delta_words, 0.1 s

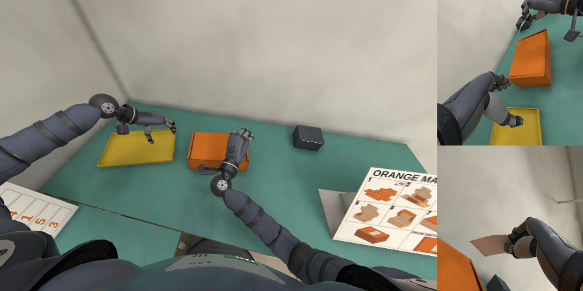R 98 434 393, 53 35 77, -2 -90 43, 0, tips 15 41 125, 21 53 126, 4 52 126, -12 51 121, -28 49 109. L -235 457 411, 5 100 3, -84 6 -54, 80, tips 15 0 124, 21 -94 126, 4 -94 126, -13 -95 122, -28 -96 107. Base. Head 5 52. Camera 630, 0 78 62, 100 0 0

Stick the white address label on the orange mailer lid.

R left 52 down 3 near 3 tipnear 1 ccw 2 tipright 2t500506498i500496499m500498498r500500500 L right 4 away 1 open 1t500500500i500500500m500500500r500500500l500500500 B500500500
